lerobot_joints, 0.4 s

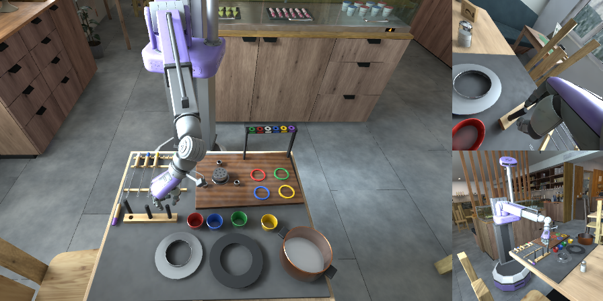R joints -24 77 182 -38 -70 86, 722 191 107, 0 0 -100, 64 -77 0, 12, tips 15 26 122, 15 69 123, 6 36 87, -9 31 78, -18 32 70. Torso joints 697. Base. Camera 1129 448 841, -68 -11 -72, -19 98 3
{"j1.pos": -24.4, "j2.pos": 77.0, "j3.pos": 182.3, "j4.pos": -38.3, "j5.pos": -70.4, "j6.pos": 86.1, "grip.pos": 13, "thumb_x.pos": 15.1, "thumb_y.pos": 25.8, "thumb_z.pos": 122.4, "index_x.pos": 15.2, "index_y.pos": 68.9, "index_z.pos": 122.8, "middle_x.pos": 5.8, "middle_y.pos": 36.4, "middle_z.pos": 86.8, "ring_x.pos": -8.6, "ring_y.pos": 31.4, "ring_z.pos": 77.7, "little_x.pos": -18.2, "little_y.pos": 32.1, "little_z.pos": 70.1, "t1.pos": 696.9, "forward.pos": 0.0, "left.pos": 0.0, "turn_left.pos": 0.0}

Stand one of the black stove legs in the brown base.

{"j1.pos": -24.3, "j2.pos": 76.3, "j3.pos": 183.8, "j4.pos": -38.4, "j5.pos": -69.9, "j6.pos": 86.5, "grip.pos": 11, "thumb_x.pos": 15.0, "thumb_y.pos": 28.4, "thumb_z.pos": 122.4, "index_x.pos": 15.1, "index_y.pos": 68.6, "index_z.pos": 122.8, "middle_x.pos": 5.7, "middle_y.pos": 36.2, "middle_z.pos": 86.8, "ring_x.pos": -8.7, "ring_y.pos": 31.4, "ring_z.pos": 77.3, "little_x.pos": -17.6, "little_y.pos": 32.3, "little_z.pos": 70.5, "t1.pos": 696.9, "forward.pos": 0.0, "left.pos": 0.0, "turn_left.pos": 0.0}
